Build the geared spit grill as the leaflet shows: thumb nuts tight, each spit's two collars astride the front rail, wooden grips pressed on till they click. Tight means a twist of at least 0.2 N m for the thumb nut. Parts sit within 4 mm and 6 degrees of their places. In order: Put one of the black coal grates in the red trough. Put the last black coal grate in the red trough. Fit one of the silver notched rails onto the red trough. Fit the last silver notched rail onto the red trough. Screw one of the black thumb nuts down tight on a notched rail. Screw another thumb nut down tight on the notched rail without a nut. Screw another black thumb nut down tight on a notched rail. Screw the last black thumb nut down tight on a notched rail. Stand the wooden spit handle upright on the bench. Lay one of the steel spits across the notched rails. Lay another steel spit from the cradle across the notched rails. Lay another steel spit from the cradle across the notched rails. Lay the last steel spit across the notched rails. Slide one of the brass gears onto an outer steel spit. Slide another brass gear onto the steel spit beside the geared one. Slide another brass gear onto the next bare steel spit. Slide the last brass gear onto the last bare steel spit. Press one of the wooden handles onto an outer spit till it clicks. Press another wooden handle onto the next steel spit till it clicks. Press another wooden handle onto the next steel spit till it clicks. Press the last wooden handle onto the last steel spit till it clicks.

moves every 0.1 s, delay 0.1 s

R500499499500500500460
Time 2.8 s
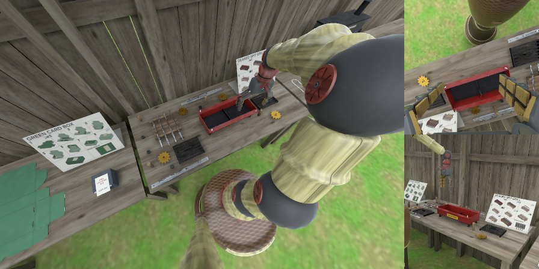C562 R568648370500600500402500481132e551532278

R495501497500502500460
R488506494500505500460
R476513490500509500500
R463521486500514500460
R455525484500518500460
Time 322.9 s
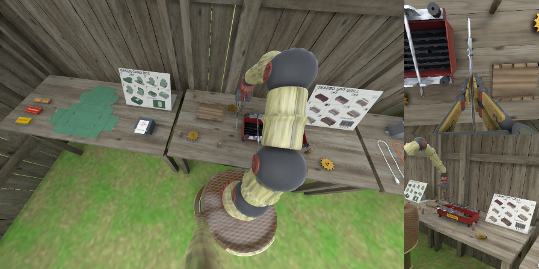C562 R567694397500600500402499517007e555557318

R550488476
R550492476
R551495476
R551498476
R551498476
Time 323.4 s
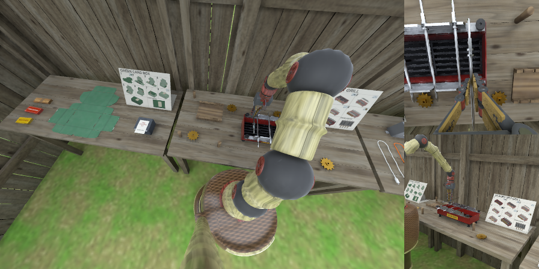C562 R593690385499600500401499517007e565553310

R550498476
R550498476
R550498476
R551498476
R551498476
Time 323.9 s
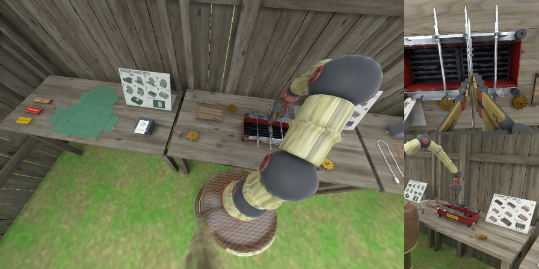C562 R619690374499600500401499517007e576553305

R550498476
R549498476
R549498476
R545498478
R539498481
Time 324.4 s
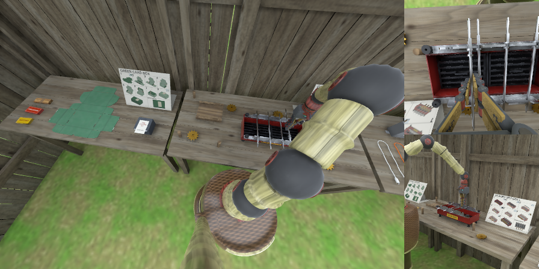C562 R644690362499600500401499517007e587556301

R527498487
R516498491
hold
R501498498
hold
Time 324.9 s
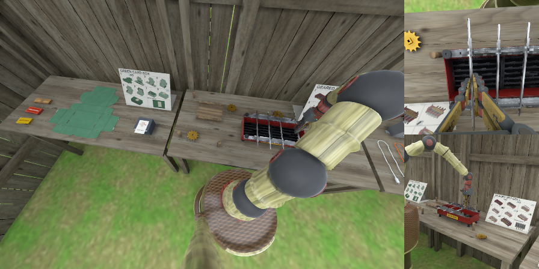C562 R655690357500600500401500517007e593558299

hold
R499498499
hold
R497497499
hold
hold
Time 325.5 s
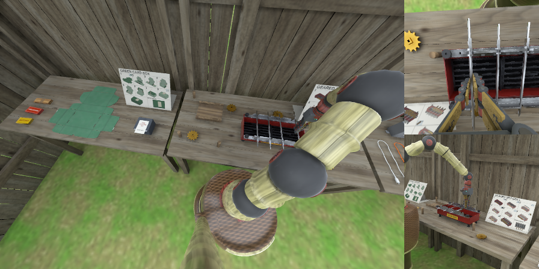C562 R655690357500600500401500517007e593558299

hold
hold
R500503498500499500500
R500507498
R499510498
R499508499
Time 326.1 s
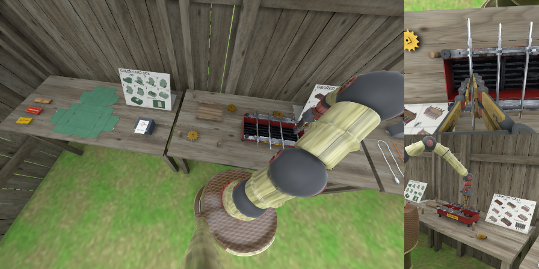C562 R655692357500600500401500516007e594558300

R499507499
R499506499
R499506499
R499506499
R500506499
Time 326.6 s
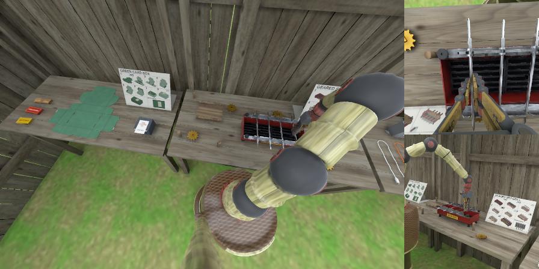C562 R655697357500600500401500516007e595561301

R500505498
hold
R499499499
hold
hold
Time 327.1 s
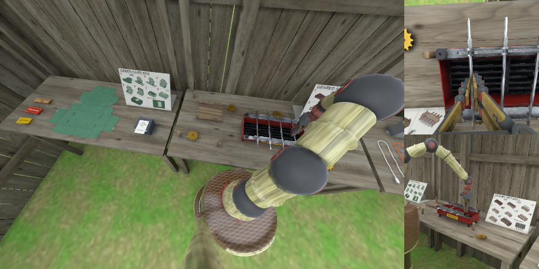C562 R655699357500600500401500516007e596562302

R499498499500500500519
hold
hold
hold
hold
hold
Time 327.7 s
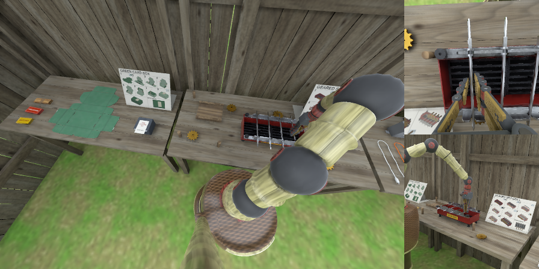C562 R655699357500600500401500516020e596562302

hold
hold
R499492499
R499485499501500500518
R500476501501502500500
R500471505500506500500
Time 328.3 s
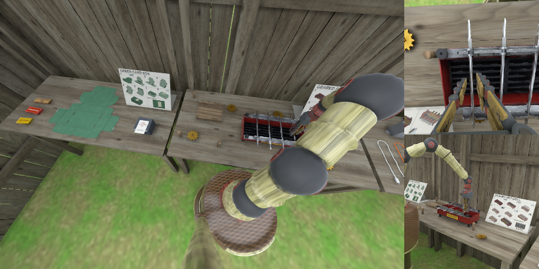C562 R655697357500600500401500516026e595561301

R503468520500515500500
R506470535500525500500
R508478547500531500500
R509486553500534501500
R509494555500534501500
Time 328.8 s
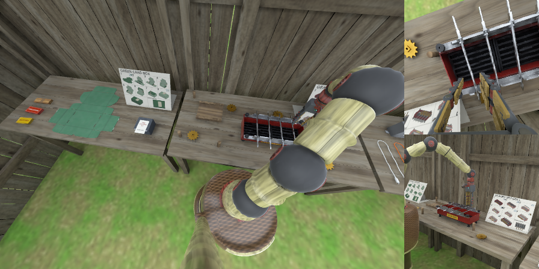C562 R657683371501600500411500546044e595560305

R509498556501534500500
R508508553501535499500
R508517551501535499500
R507530545501534500500
R507538539501534500500
